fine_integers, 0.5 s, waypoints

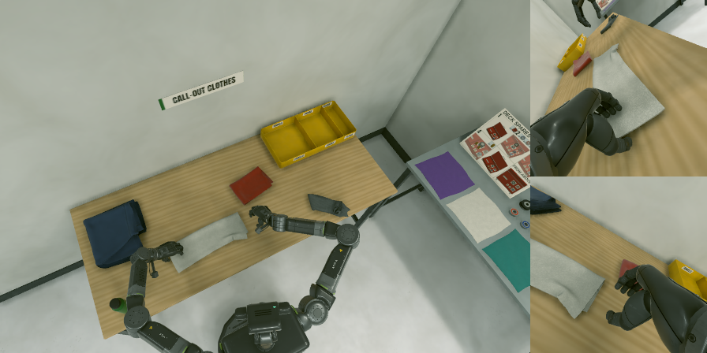R 535 -212 138, 9 23 -97, 99 8 11, 44, tips 15 17 124, 21 76 125, 4 76 126, -13 76 121, -27 78 109. L 573 227 17, 1 -8 -100, -9 99 -8, 54, tips 15 -12 124, 21 -81 125, 4 -81 125, -12 -81 122, -28 -84 109. Base. Camera 9 60 1736, 40 -24 -88, -44 -90 4
53498,-21158,13810,-20433,-22324,-3560,4363,1533,1743,12440,2088,7610,12533,364,7601,12555,-1277,7643,12146,-2724,7843,10938,57338,22696,1746,-1385,31325,-1318,5401,1507,-1210,12435,2133,-8100,12529,383,-8122,12532,-1249,-8146,12199,-2777,-8389,10930,0,0,0

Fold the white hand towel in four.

53580,-21154,13755,-20432,-22320,-3544,4366,1546,1719,12440,2084,7544,12531,367,7557,12551,-1274,7607,12147,-2728,7859,10937,57299,22378,1213,-1393,31389,-1354,2148,1684,-3777,11988,2039,-6784,12380,389,-7418,12374,-1249,-7596,12199,-2777,-7720,10931,-2,-8,-2
